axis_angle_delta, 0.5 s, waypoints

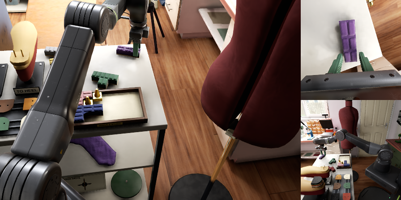R 769 290 30, 0 0 -100, 88 48 0, 43. Base. Camera -17 -338 798, 57 38 -73, 62 -78 7

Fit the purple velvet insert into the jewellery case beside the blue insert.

position: 0.0 0.0 0.1; gripper: 3.9
base: 0.0 0.0 0.0
